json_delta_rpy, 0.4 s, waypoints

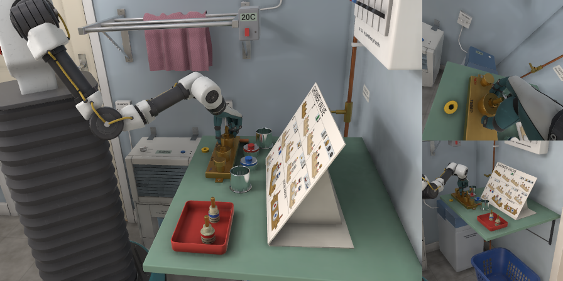R 516 -286 59, 0 -2 -100, 90 44 -1, 54, tips 16 12 124, 24 81 125, 6 81 125, -10 40 66, -21 39 59. Base. Camera 10 -1321 592, 36 83 -43, 90 -42 -7

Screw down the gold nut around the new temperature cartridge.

{"arm": {"position": {"x": 1.9, "y": -0.3, "z": 0.5}, "rotation": {"roll": 0.9, "pitch": -0.2, "yaw": 51.1}, "index": {"index_x": 0.0, "index_y": 0.2, "index_z": 0.0}, "middle": {"middle_x": 0.1, "middle_y": -0.5, "middle_z": -0.1}, "little": {"little_x": 0.3, "little_y": 0.0, "little_z": 0.2}}}
